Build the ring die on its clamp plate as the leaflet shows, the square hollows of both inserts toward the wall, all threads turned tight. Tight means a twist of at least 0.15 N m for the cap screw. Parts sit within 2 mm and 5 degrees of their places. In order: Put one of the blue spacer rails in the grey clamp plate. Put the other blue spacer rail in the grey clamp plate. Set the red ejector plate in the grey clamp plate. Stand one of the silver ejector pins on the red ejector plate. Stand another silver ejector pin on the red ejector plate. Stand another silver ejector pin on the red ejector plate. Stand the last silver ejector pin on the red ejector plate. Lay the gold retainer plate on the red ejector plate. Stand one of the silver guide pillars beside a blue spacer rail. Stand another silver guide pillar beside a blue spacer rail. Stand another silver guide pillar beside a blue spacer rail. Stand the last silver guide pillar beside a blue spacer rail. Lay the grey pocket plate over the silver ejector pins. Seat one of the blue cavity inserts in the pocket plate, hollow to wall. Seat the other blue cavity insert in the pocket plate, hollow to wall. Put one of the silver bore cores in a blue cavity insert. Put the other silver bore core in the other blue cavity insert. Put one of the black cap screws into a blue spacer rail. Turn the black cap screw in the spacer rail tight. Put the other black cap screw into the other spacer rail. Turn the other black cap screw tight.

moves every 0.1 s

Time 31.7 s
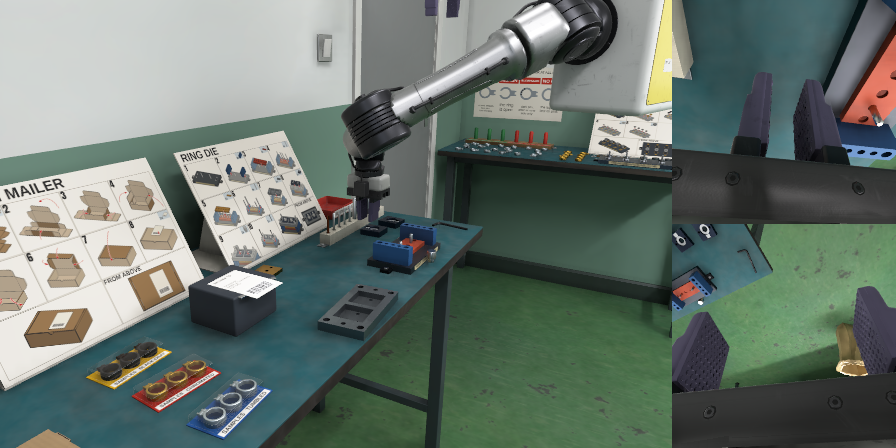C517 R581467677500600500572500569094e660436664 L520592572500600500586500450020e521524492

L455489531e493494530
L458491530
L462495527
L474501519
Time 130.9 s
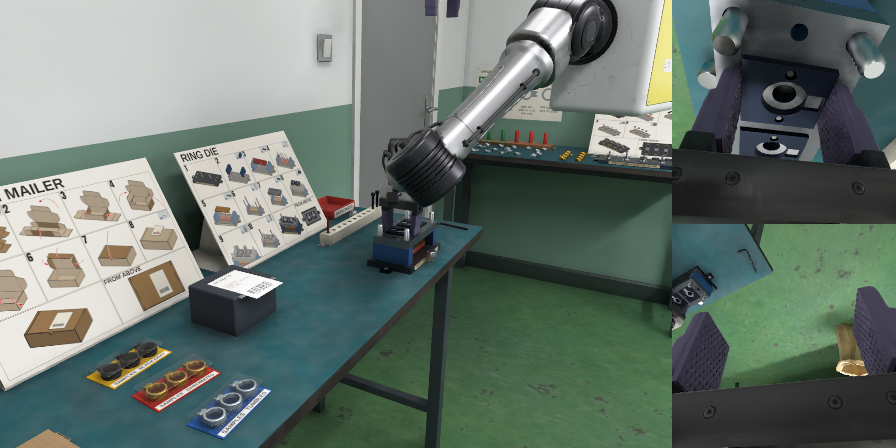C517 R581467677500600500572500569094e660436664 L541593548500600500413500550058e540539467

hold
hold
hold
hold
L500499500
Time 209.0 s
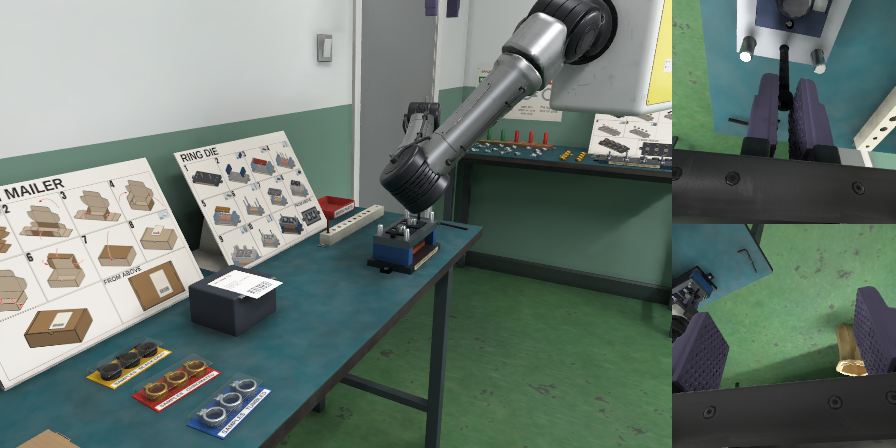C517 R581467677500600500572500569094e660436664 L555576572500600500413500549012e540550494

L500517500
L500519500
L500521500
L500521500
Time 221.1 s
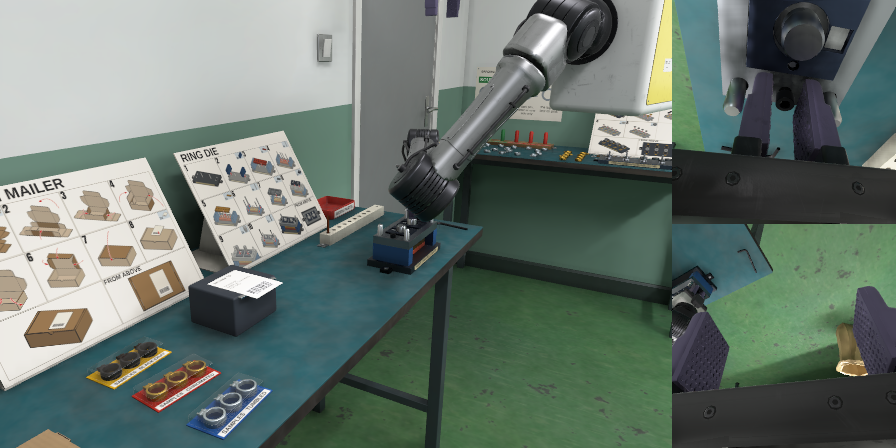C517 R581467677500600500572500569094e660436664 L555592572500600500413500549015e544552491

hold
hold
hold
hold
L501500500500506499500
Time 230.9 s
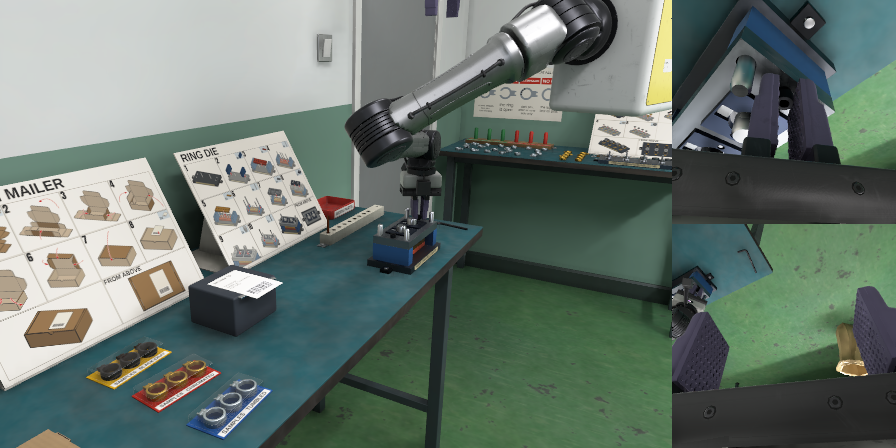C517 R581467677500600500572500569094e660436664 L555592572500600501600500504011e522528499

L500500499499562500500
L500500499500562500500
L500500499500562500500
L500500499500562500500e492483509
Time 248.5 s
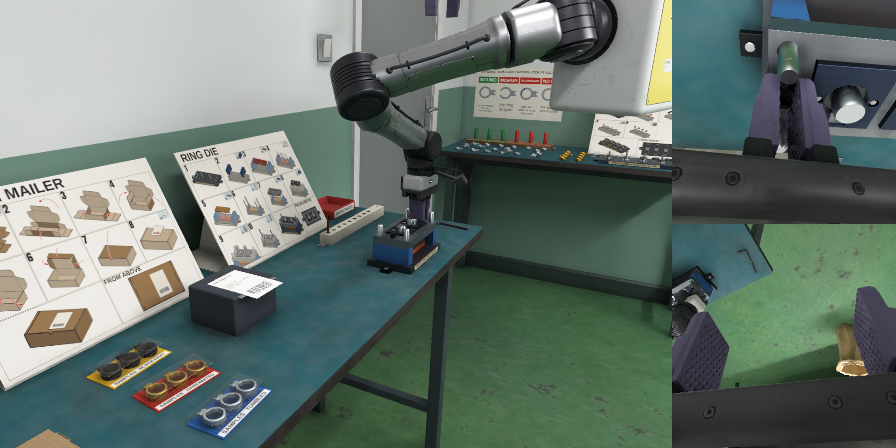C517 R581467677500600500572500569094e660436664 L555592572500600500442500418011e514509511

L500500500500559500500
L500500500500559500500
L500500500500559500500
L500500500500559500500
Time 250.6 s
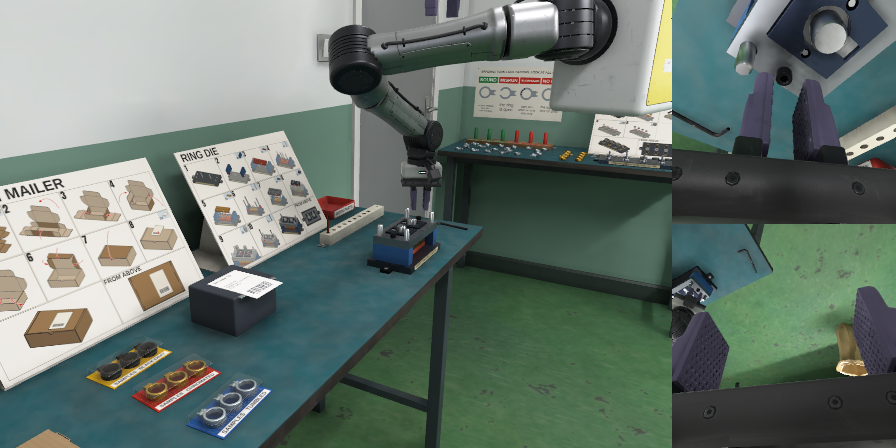C517 R581467677500600500572500569094e660436664 L555586572500600500400500494019e512497517

L500500499500443500500
L500501499500442500500
L500501500500442500500
L500500501500442500500e503513492
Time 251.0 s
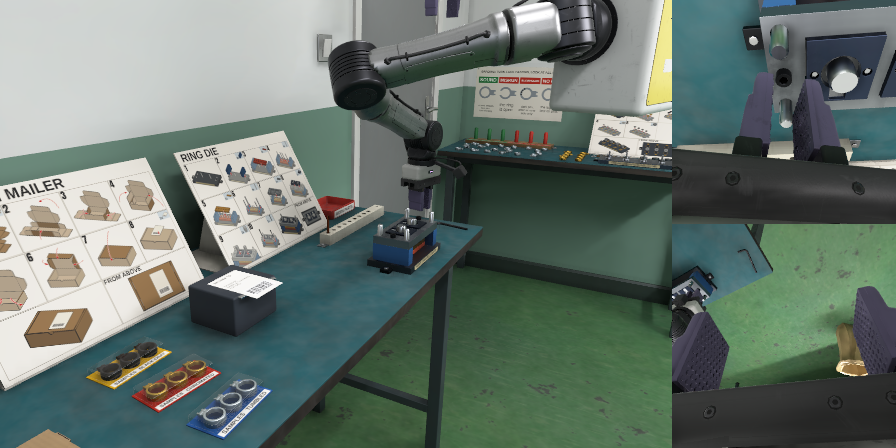C517 R581467677500600500572500569094e660436664 L555586572500600500437500422019e513504512

L499500500500442500500
L499500500500442500500
L500501500500442500500
L501500500499442500500
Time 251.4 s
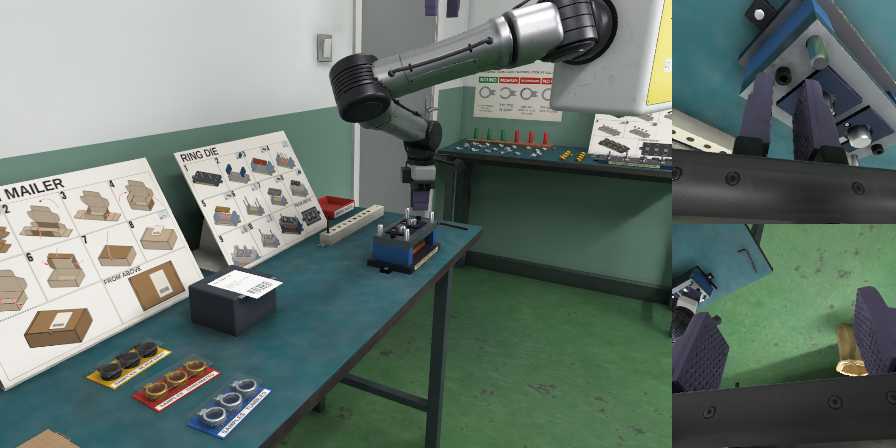C517 R581467677500600500572500569094e660436664 L555586572500600500515500401019e514509508

L500500500499442500500e504511494
L500500500500442501500
L500500500500442501500
L501501500500442500500
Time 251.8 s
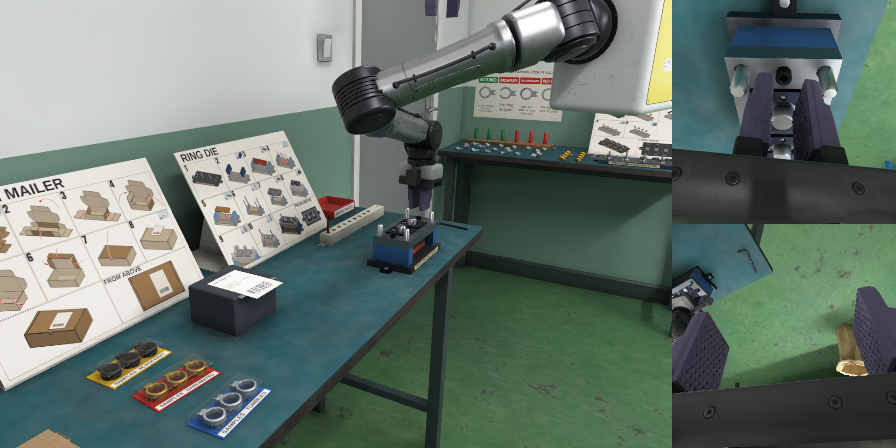C517 R581467677500600500572500569094e660436664 L555586572500600500583500445019e516515505

L500500500500442500500e504511493
L500500500500441500500
L500500500500442500500
L500500500500442500500
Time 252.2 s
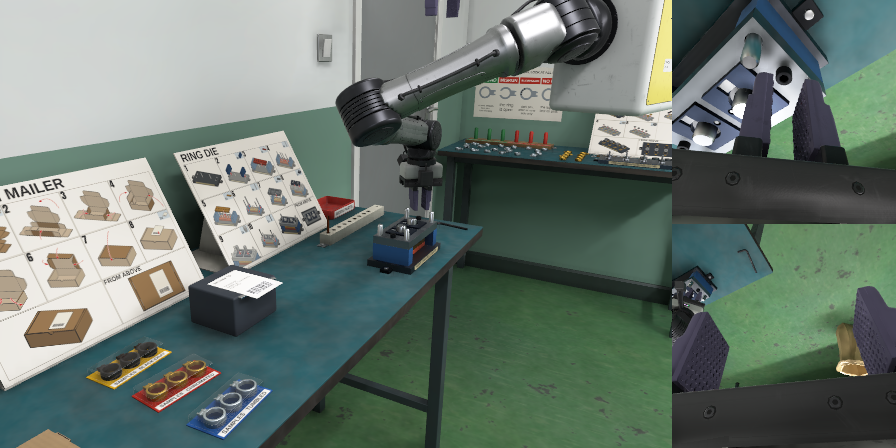C517 R581467677500600500572500569094e660436664 L555586572500600500597500525019e518520501

L500500500500442501500e506512494
L500500500500442501500
L501500500500442500500
L500501500500442500500e507513494
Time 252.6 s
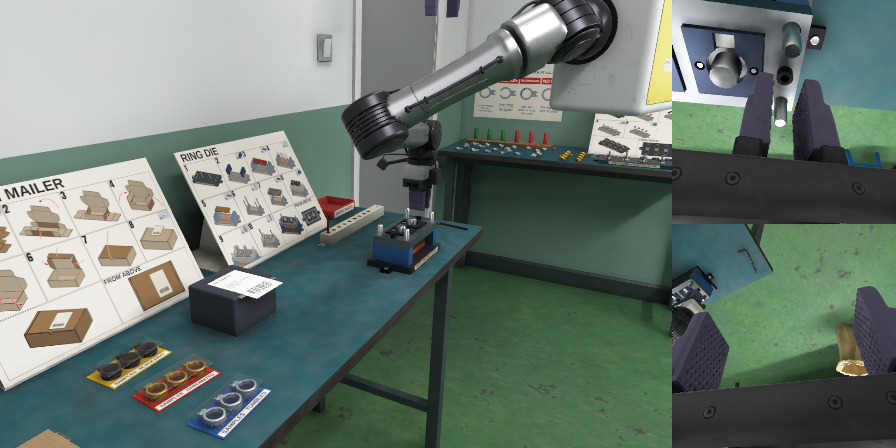C517 R581467677500600500572500569094e660436664 L555586572500600500546500589019e521526499

L500500500500442500500
L500500500500442500500
L501500500500442500500e508513495
L500501500500443501500
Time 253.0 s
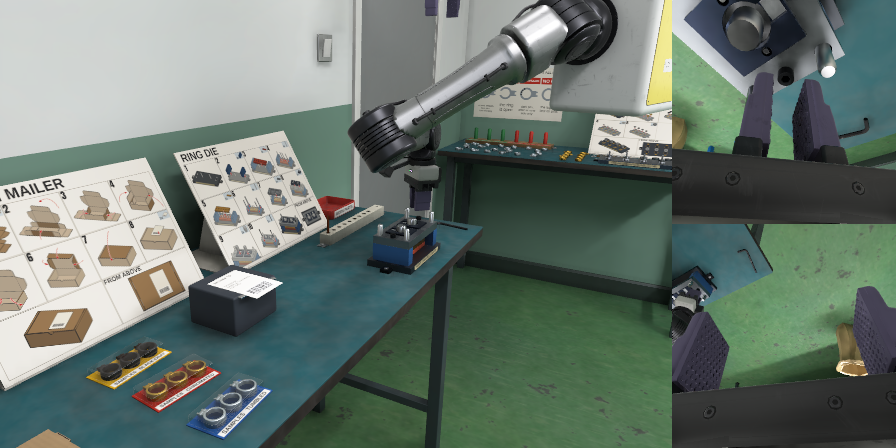C517 R581467677500600500572500569094e660436664 L555586572500600500465500594019e524531496

L499502500500449501500
L500504500500457500500
L501510500500470500500
L500514500500482500500e505507499
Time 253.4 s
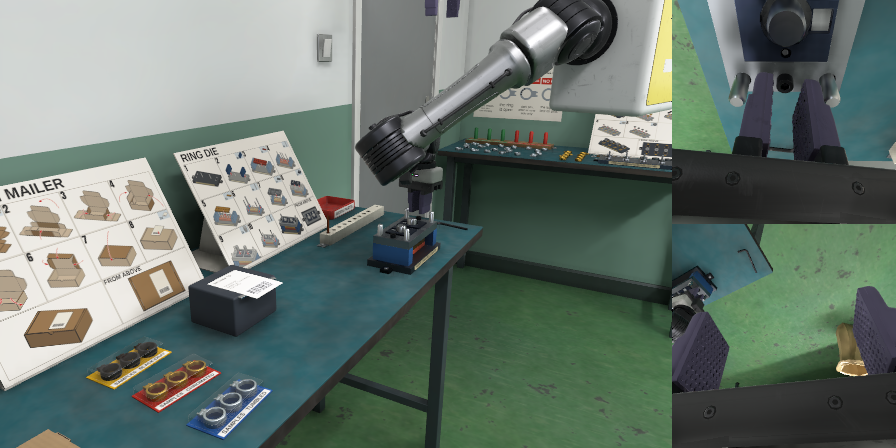C517 R581467677500600500572500569094e660436664 L555588572500600500424500564019e528536495

L500513500500492500500
L499508500500498500481
L500504500
hold
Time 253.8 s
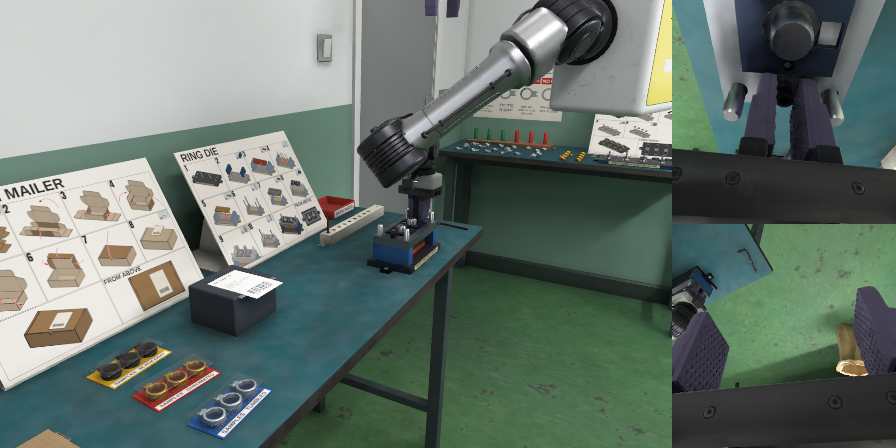C517 R581467677500600500572500569094e660436664 L555592572500600500419500559012e529538495

hold
hold
hold
L500500500500502500500
L500500500500512500500
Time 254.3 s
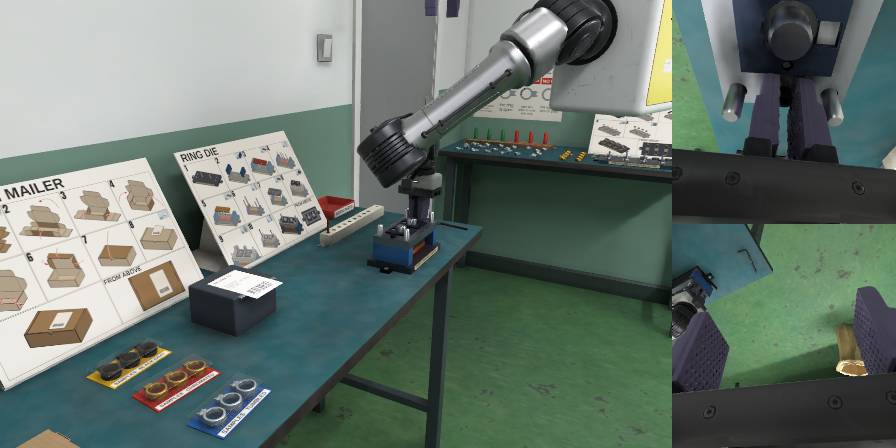C517 R581467677500600500572500569094e660436664 L555592572500600500421500561011e529538495

L500500500500525500500
L500500500500542500500
L500500500500554500500e489485506
L501500499500560500500
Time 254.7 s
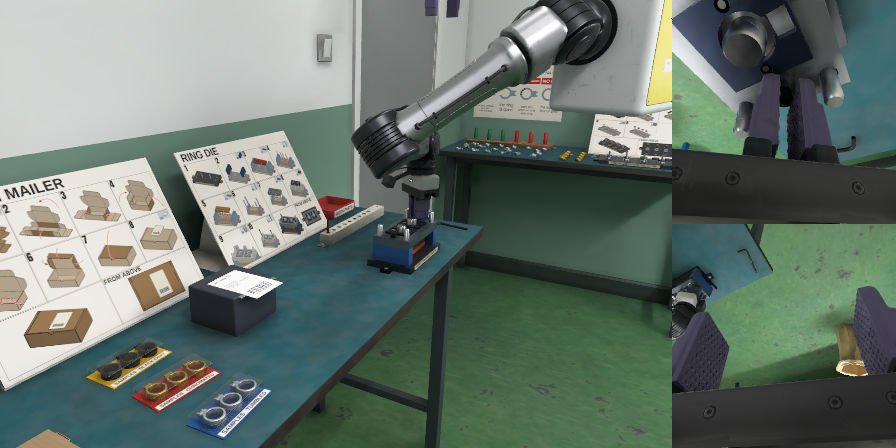C517 R581467677500600500572500569094e660436664 L555592572500600500473500596011e526534496

L501500499500561500500
L501500499500562500500e490484507
L501500499500562500500
L501500499500561499500
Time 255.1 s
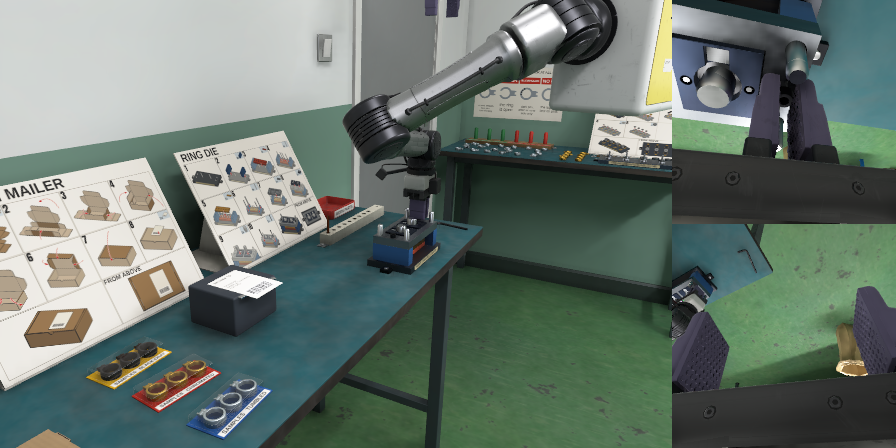C517 R580467677500600500572500569094e660436664 L555592572500600500548500588011e522527499

L501500499499561499500
L501500499499562500500e492485509
L500500499500562500500
L500500499500562500500
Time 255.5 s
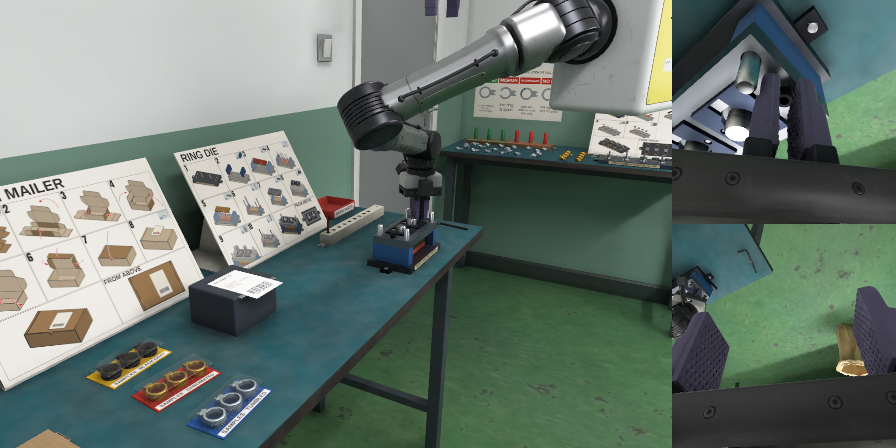C517 R581467677500600500572500569094e660436664 L555592572500600500600500508011e519522503

L500500499500561500500e493485509
L500500499500561500500
L500500499500562500500
L500500499500562500500
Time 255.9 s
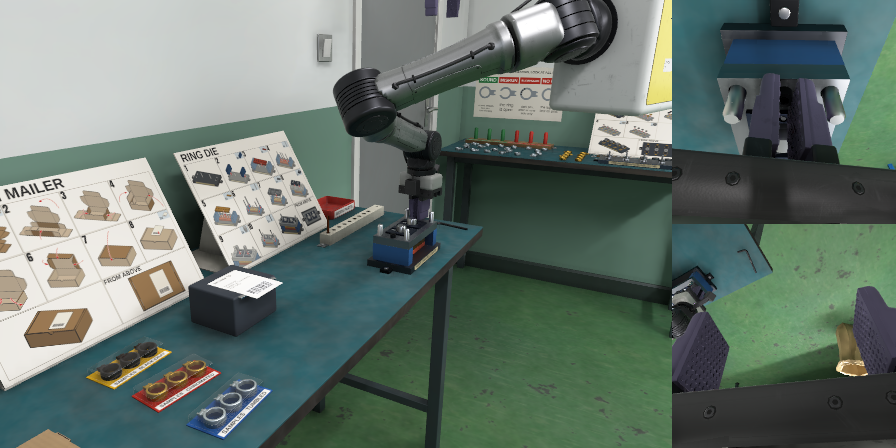C517 R581467677500600500572500569094e660436664 L555592572500600500569500428011e516516506

L500500499500561500500e494483512
L500500499500561500500
L500500499500561500500
L500500499500562500500
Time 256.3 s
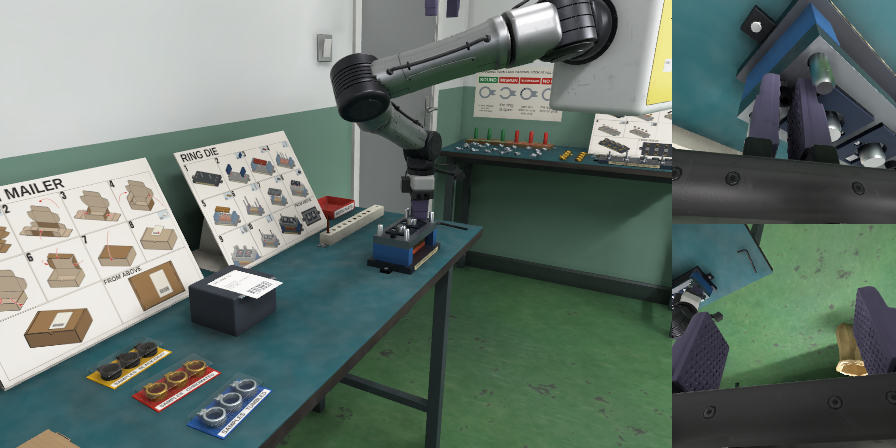C517 R581467677500600500572500569094e660436664 L555592572500600500489500401011e514510511

L500500499500562500500
L500500499500562500500e497483515
L500500500500562500500
L500500500500561500500
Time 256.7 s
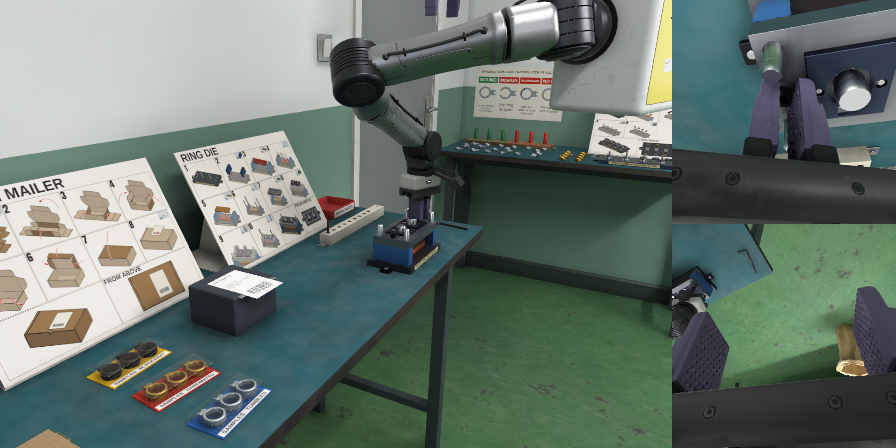C517 R581467677500600500572500569094e660436664 L555592572500600500416500446011e513503516

L500500500500561500500
L500500500500561500500e499481518
L500500500500560500500
L500500500500550500500
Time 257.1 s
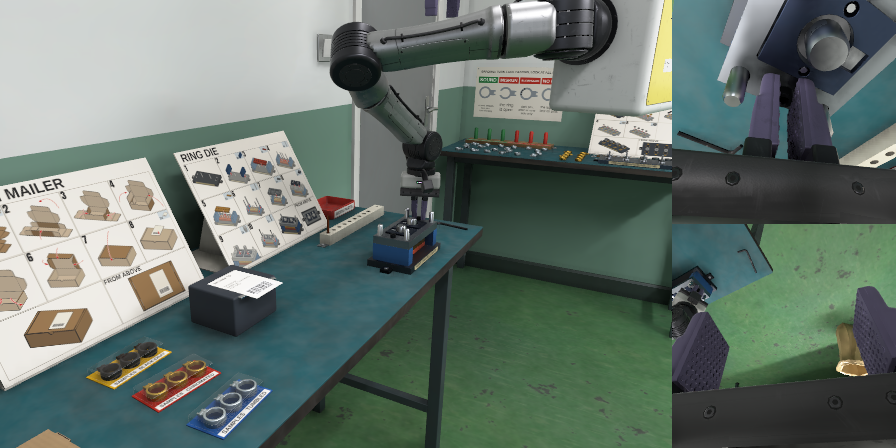C517 R581467677500600500572500569094e660436664 L555592572500600500404500528011e513495524

L500500500500536500500
L500500500500520500500
hold
hold
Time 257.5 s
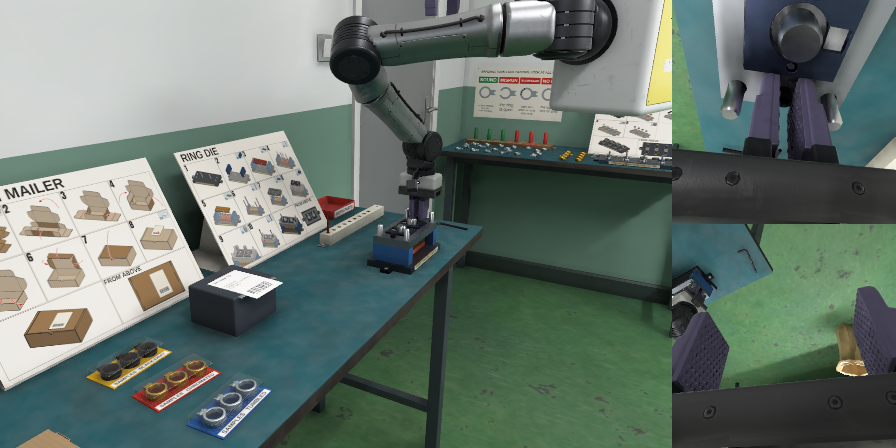C517 R581467677500600500572500569094e660436664 L555592572500600500414500551011e513492527

hold
L500500500500500500510
L500500500500500500508
hold
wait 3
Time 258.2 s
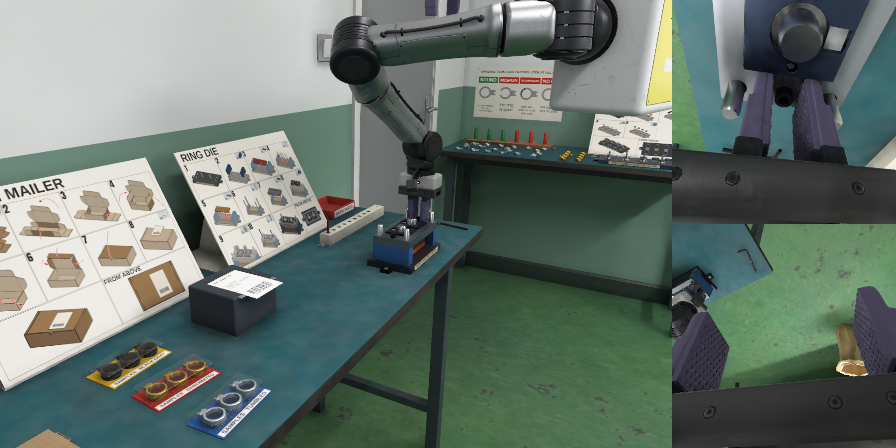C517 R581467677500600500572500569094e660436664 L555592572500600500414500551019e513492527

L500496500500497500500
L500488500500492500500
L500484500500482500500
L501486500500470500500e497508480
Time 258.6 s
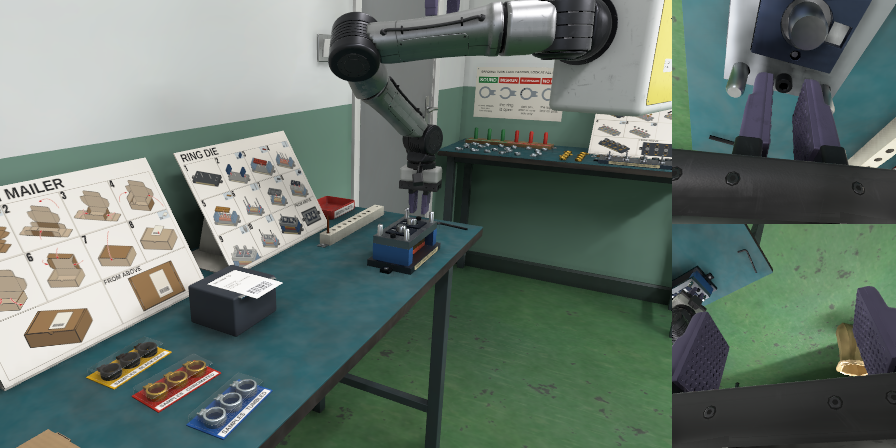C517 R581467677500600500572500569094e660436664 L555588572500600500406500534019e512491525

L500491500500457500500e498517476
L500497499500446500500
L500499500500441500500
L500500500500439500500
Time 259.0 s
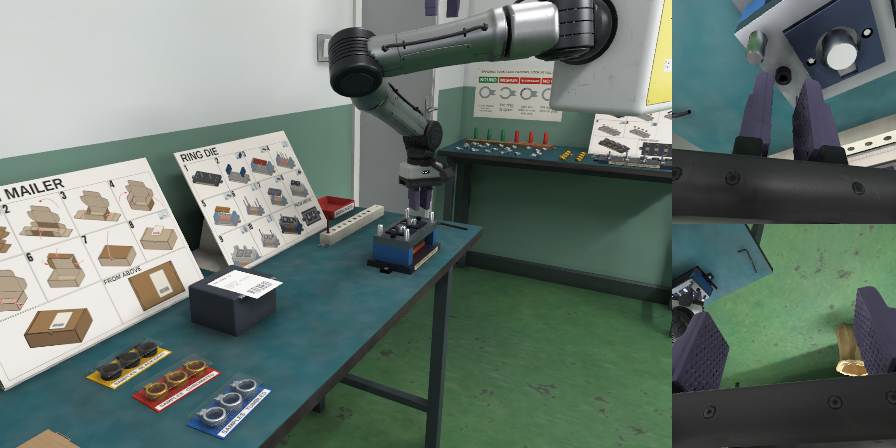C517 R581467677500600500572500569094e660436664 L555586572500600500405500469019e512498516

L500501500500442500500
L500504500500449501500
L500508500500462501500
L501513500500475500500
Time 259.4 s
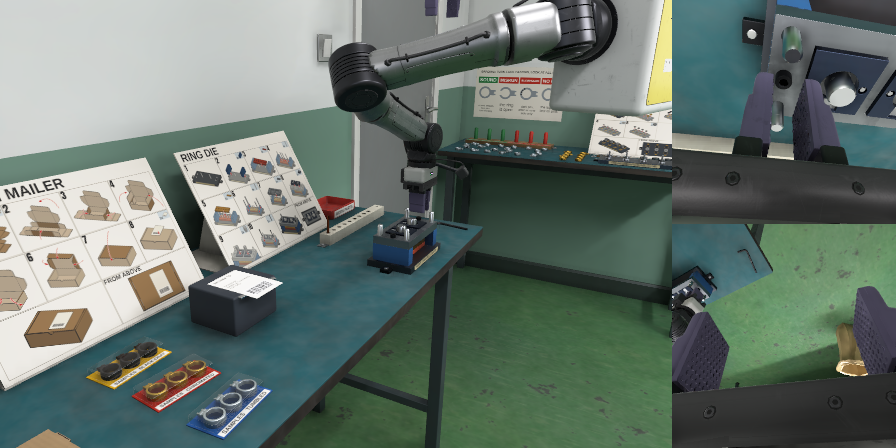C517 R581467677500600500572500569094e660436664 L555587572500600500449500414019e513505512

L500515500500487500500
L500511500500495500500
L500506500500499500481
hold
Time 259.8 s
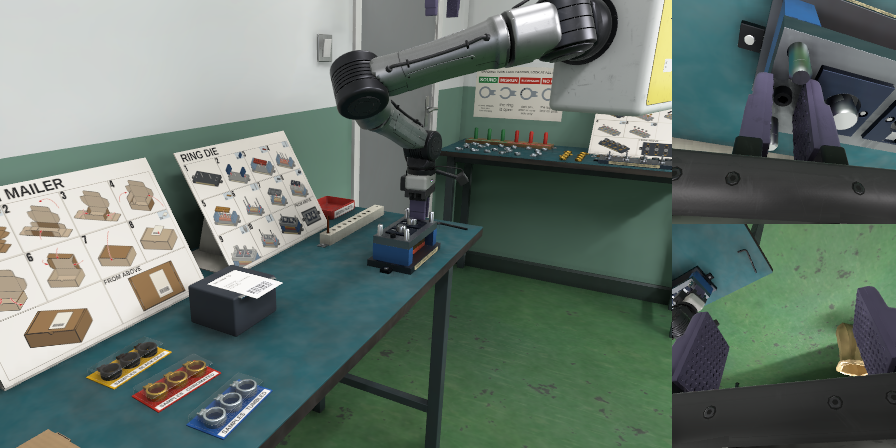C517 R581467677500600500572500569094e660436664 L555592572500600500460500408019e514508512

hold
hold
hold
hold
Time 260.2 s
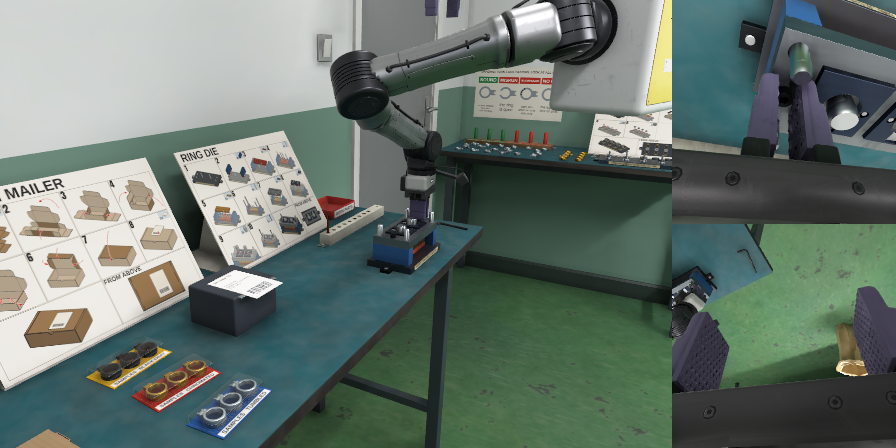C517 R581467677500600500572500569094e660436664 L555592572500600500459500409012e514508512

hold
hold
L500500500500506500500e499495504
L500500500500518500500
L500500500500533500500
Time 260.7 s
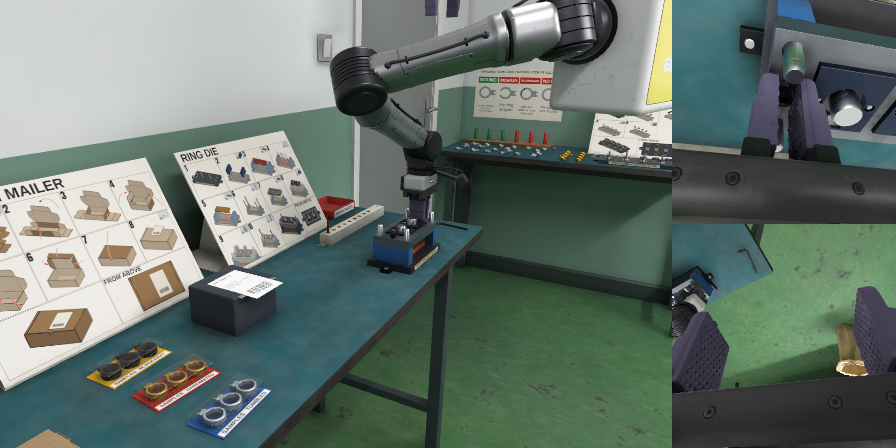C517 R581467677500600500572500569094e660436664 L555592572500600500445500417012e514507513

L500500500500546500500
L500500500500555500500
L500500500500558500500
L500500500500559500500e498489508
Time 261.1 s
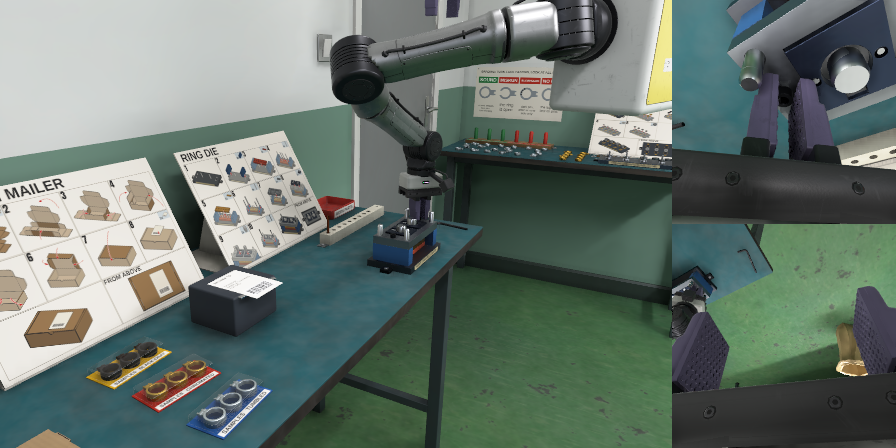C517 R581467677500600500572500569094e660436664 L555592572500600500402500480012e513502518

L500500500500559500500
L500500500500552500500
L500500500500541500500
L500500500500527500500
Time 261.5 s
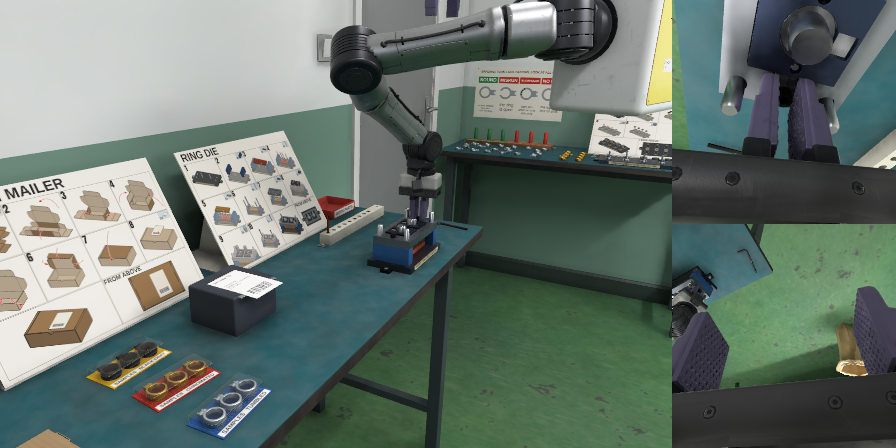C517 R581467677500600500572500569094e660436664 L555592572500600500411500545012e512497522

L500500500500513500500
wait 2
L500500500500500500510
L500500500500500500507
hold
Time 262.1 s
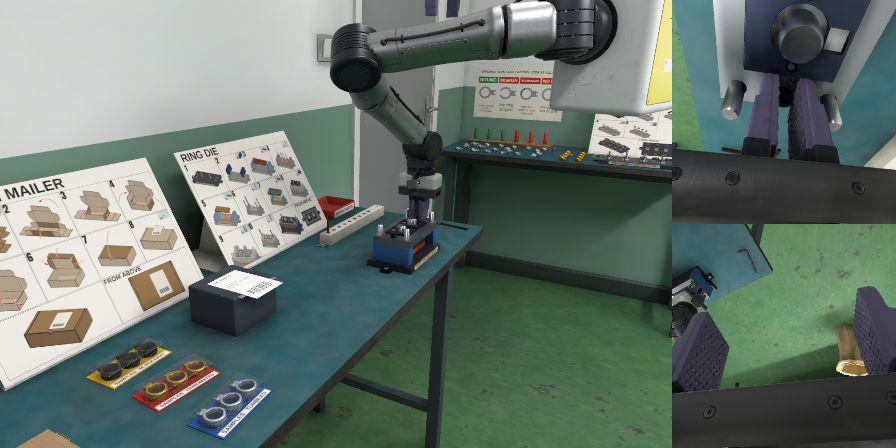C517 R581467677500600500572500569094e660436664 L555592572500600500413500550012e512496523

hold
hold
hold
L500499500
L500494500
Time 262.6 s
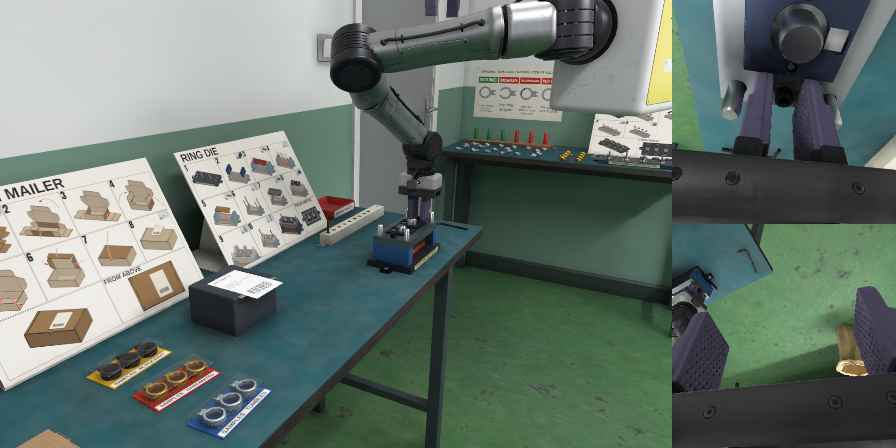C517 R581467677500600500572500569094e660436664 L555592572500600500414500550019e512496523

L501488501500499500500
L504481507500494500500
L509480515500487500500
L517491527500477500500
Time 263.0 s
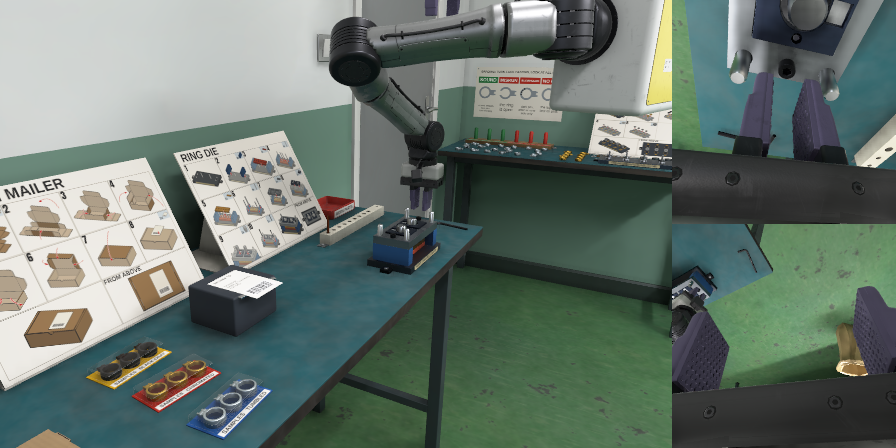C517 R581467677500600500572500569094e660436664 L556586575500600500409500542019e512493524

L524505537500468500500
L527515542500463500500
L527518542500463500500
L526519541500463500500
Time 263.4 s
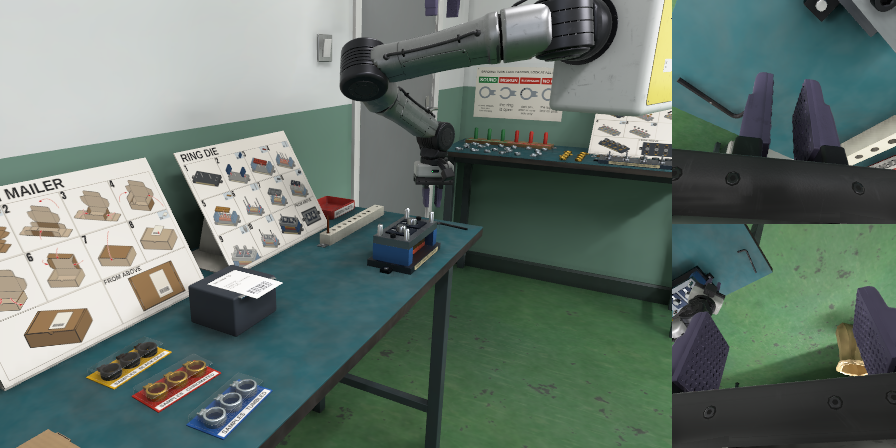C517 R581467677500600500572500569094e660436664 L567590591500600500400500494019e518503539

L526520541500462500500
L527520542500462500500
L526521541501464500500
L522520535501469501500
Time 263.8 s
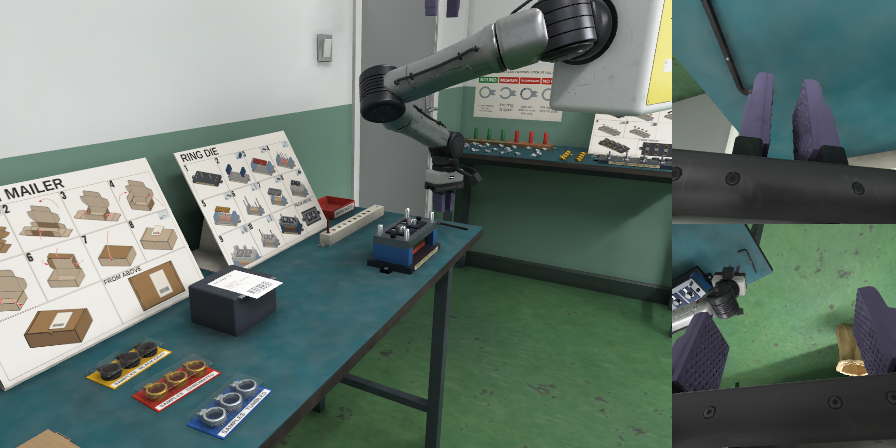C517 R581467677500600500572500569094e660436664 L578598608500600499417500444019e529517552

L517520528500475501500
L511516518500483500500
L506512510501491500500
L502507503
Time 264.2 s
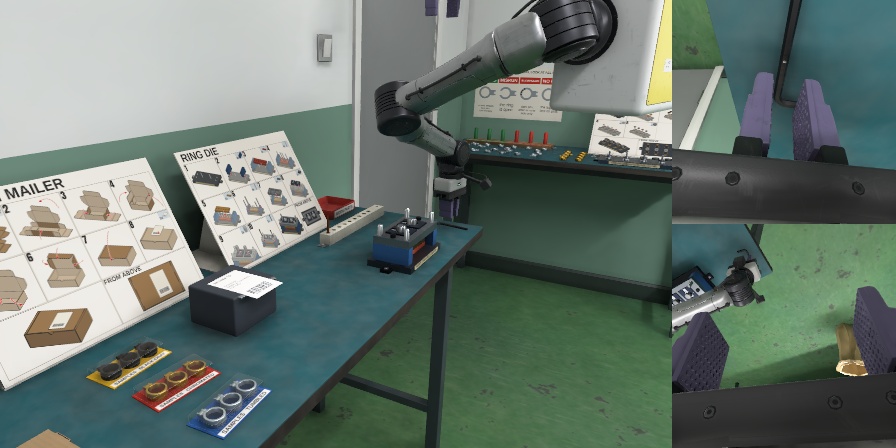C517 R581467677500600500572500569094e660436664 L583605617500600499435500424019e537524558

hold
L500500500500500500500
hold
hold
L500503500
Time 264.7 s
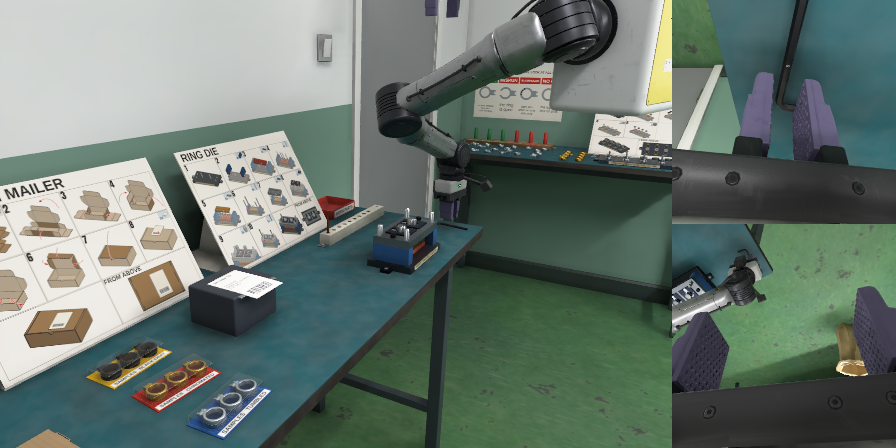C517 R581467677500600500572500569094e660436664 L583606617500600500435500424019e538524558

L500506500
L500511500
L500513500
L500512499
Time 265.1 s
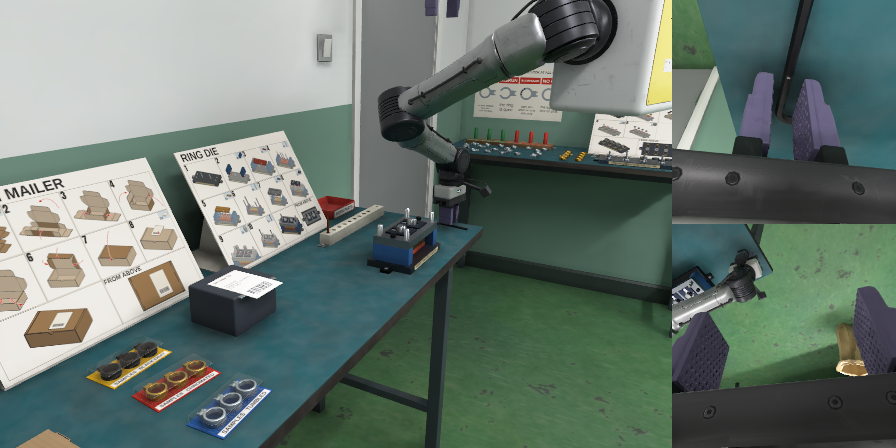C517 R581467677500600500572500569094e660436664 L583610617500600500435500424019e539527558

L501509499
hold
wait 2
L499500500500500500481
hold
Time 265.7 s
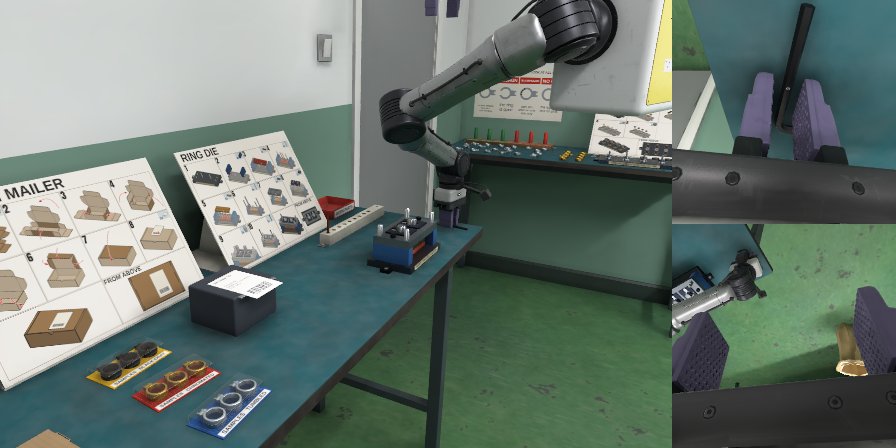C517 R581467677500600500572500569094e660436664 L583612617500600500435500424019e540528558

hold
hold
hold
hold
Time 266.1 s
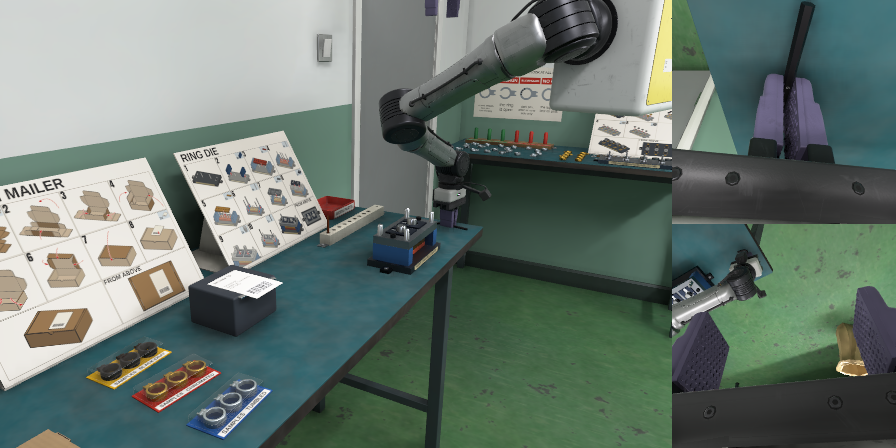C517 R581467677500600500572500569094e660436664 L583612617500600500435500424006e540528558

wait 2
L500493500
L500484499500498500500
L497474494500489500500
L494468486501478500500
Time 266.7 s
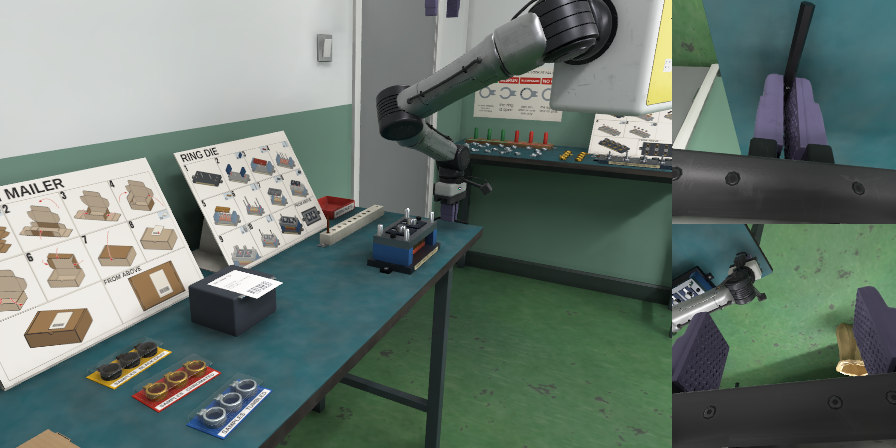C517 R581467677500600500572500569094e660436664 L583608616500600500437500422006e537525557

L491468478507467497500
L488471474515460495500
L484477471522456495500
L482480471525454498500
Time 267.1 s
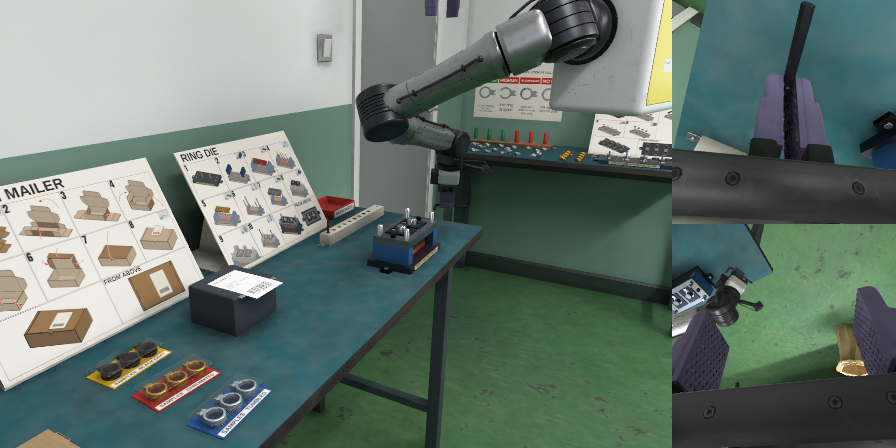C517 R581467677500600500572500569094e660436664 L579595607501599515481515403006e526525538

L481482472527454502500
L480483472527455507500
L477483471525455512500
L475483470523454516500
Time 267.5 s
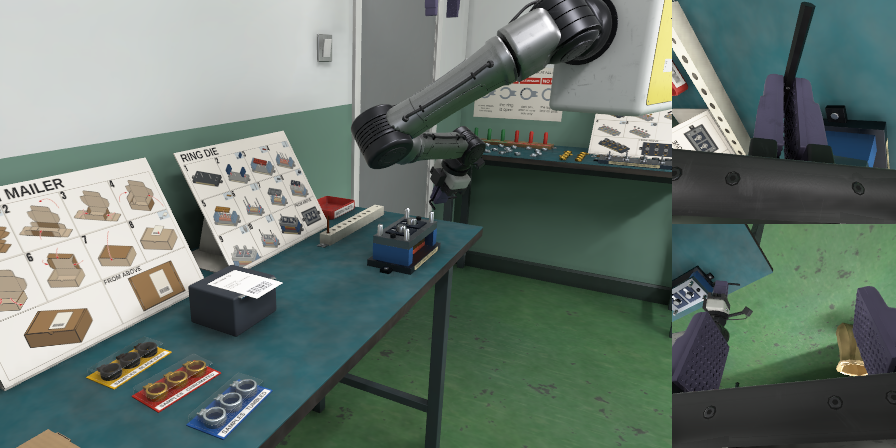C517 R581467677500600500572500569094e660436664 L569586594471584546543554428006e526535515

L472483470521454520500e519527485
L473484469517456521500e519525495
L479490475511465518500e516520501
L486497482506476513500e517519499
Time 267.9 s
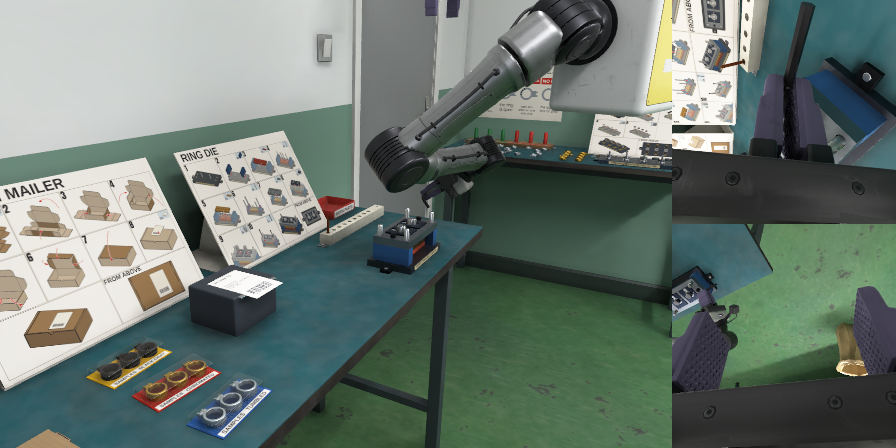C517 R581467677500600500572500569094e660436664 L559580582427560533555580475006e533544511

L490500488504482510500e530530483
L491503488502485508500e543539470
L495510490500491505500e539532472
L498514495500497503500e525519483
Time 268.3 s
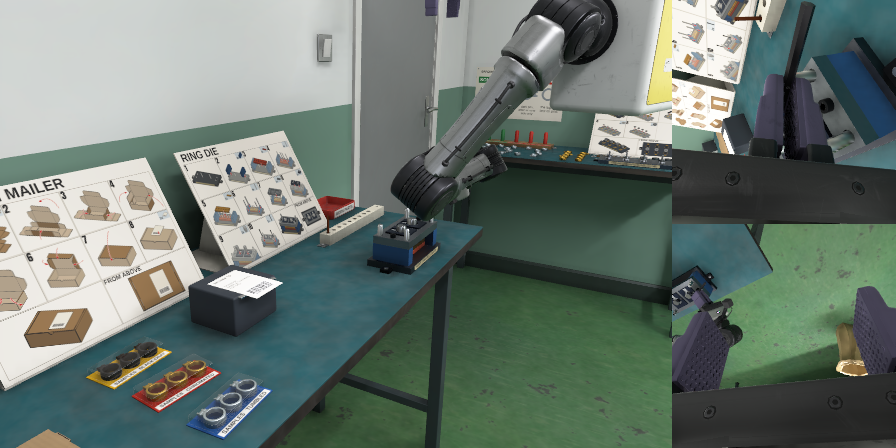C517 R581467677500600500572500569094e660436664 L555580578416551519550586489006e547557502

L499510500e511508492
hold
hold
hold
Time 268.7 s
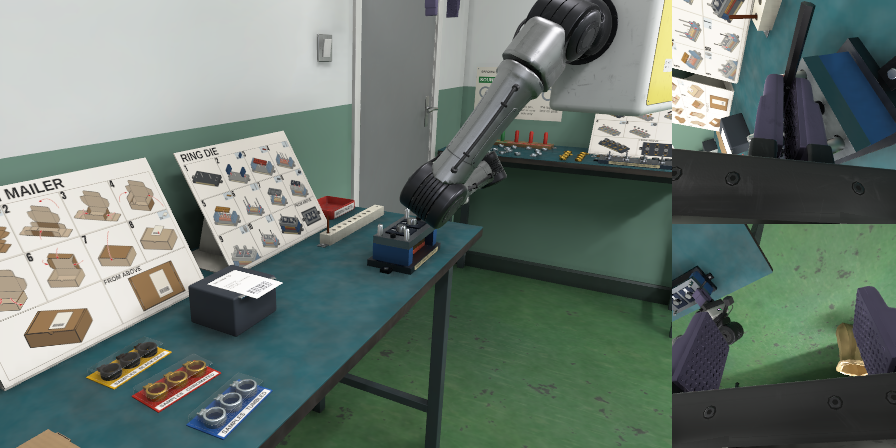C517 R581467677500600500572500569094e660436664 L555584577415550518549587490006e550559500

L505500499
L510499498e510507497
L512497497e513509496
L511495497e512508497
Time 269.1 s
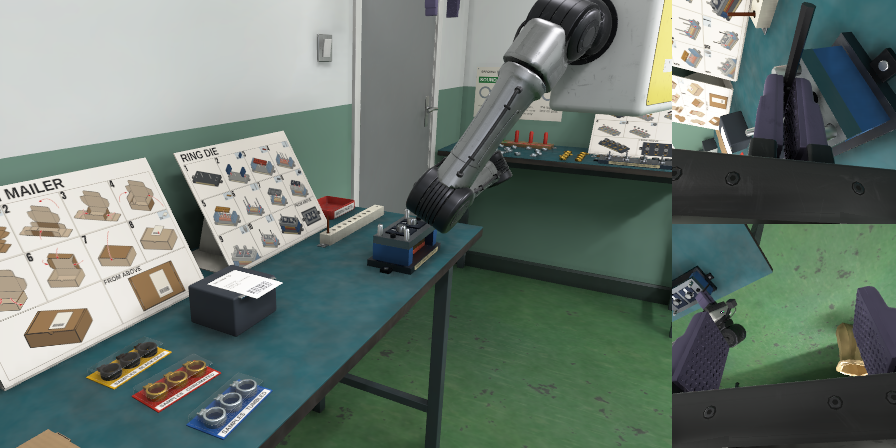C517 R581467677500600500572500569094e660436664 L559583576415550519549587489006e553561499

L510494498e511506498
L509494498e511506498
L506496499e510505497
L502498499e509505497
